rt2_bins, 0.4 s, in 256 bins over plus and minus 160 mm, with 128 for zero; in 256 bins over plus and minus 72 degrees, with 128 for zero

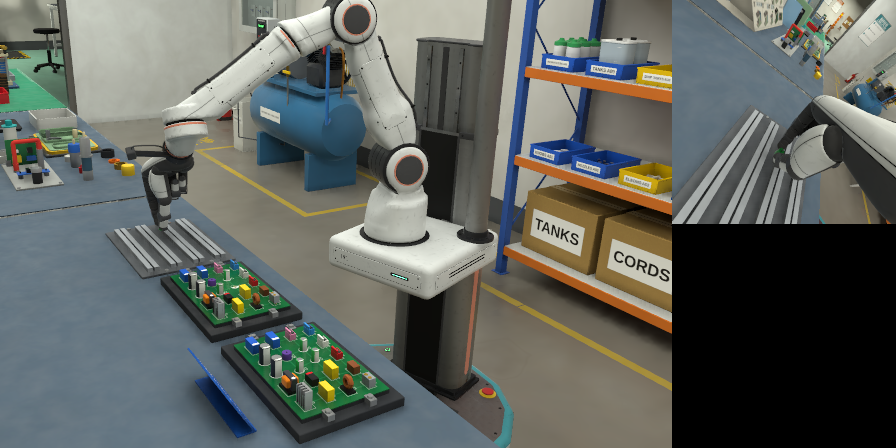R 460 -390 49, -1 -2 -100, -31 -95 2, 0, tips 22 52 176, 23 81 178, 9 64 89, -15 61 79, -32 59 72. Base. Camera 1356 882 605, -72 -60 -35, -64 76 3

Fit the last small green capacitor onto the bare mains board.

0 134 121 128 128 127 142 255 128 130 128 128 127 128 128 128 128 128 128 128 128 128 128 128 128 128
